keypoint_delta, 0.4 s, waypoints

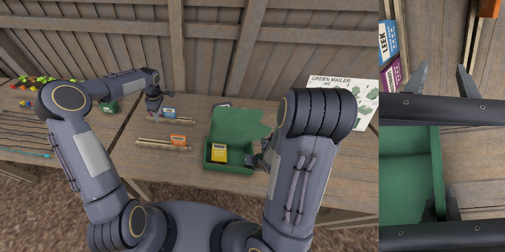R 315 677 335, 7 88 47, 99 0 -14, 9. L -162 537 522, 1 100 -1, -17 0 -98, 44. Base. Head 8 50. Camera 701, 0 77 64, 100 0 0

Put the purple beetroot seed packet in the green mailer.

R500507498509496504491496507 L447508627499499500499499500 B500500500 E500500
